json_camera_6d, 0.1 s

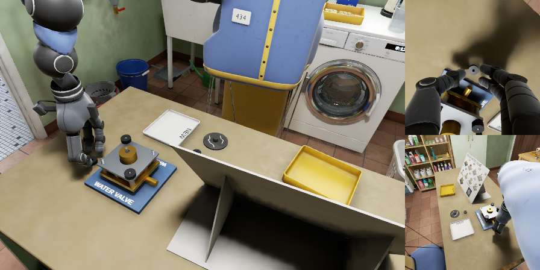R -291 46 707, -3 75 67, 2 -67 75, 28, tips 0 -26 176, 15 25 178, -15 25 178. Camera 552, 3 -75 -66
{"arm": {"position": [-0.291, 0.046, 0.707], "rotation": [-0.999, -0.033, -0.003, 0.020, -0.666, 0.746], "gripper": 0.028, "thumb": [0.000, -0.026, 0.176], "index": [0.015, 0.025, 0.178], "middle": [-0.015, 0.025, 0.178]}}

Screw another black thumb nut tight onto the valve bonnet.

{"arm": {"position": [-0.294, 0.059, 0.716], "rotation": [-0.999, -0.040, -0.009, 0.020, -0.664, 0.747], "gripper": 0.031, "thumb": [0.000, -0.028, 0.176], "index": [0.015, 0.026, 0.178], "middle": [-0.015, 0.026, 0.178]}}
